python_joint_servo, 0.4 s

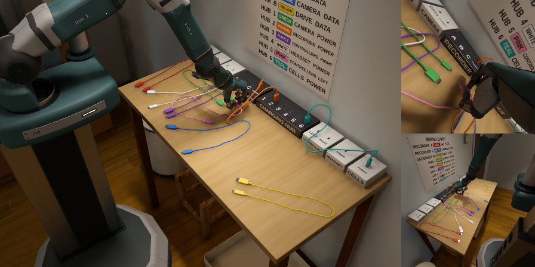R joints -84 61 95 -14 -14, 118 599 30, 15 0 -99, -9 100 -1, 2, tips 18 34 106, 18 58 108, 6 45 63. Torso joints 699. Base. Camera 960 -44 897, -63 37 -68, 54 84 -5
arm.servo_j([-1.463, 1.073, 1.664, -0.242, -0.246])
arm.gripper.move(0.002)
arm.move_thumb(0.018, 0.034, 0.106)
arm.move_index(0.018, 0.058, 0.108)
arm.move_middle(0.006, 0.045, 0.063)
torso.move(0.699)
base.move(0.000, 0.000, 0.000)

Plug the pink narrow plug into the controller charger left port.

arm.servo_j([-1.464, 1.164, 1.614, -0.305, -0.295])
arm.gripper.move(0.000)
arm.move_thumb(0.018, 0.041, 0.103)
arm.move_index(0.020, 0.050, 0.104)
arm.move_middle(0.006, 0.044, 0.063)
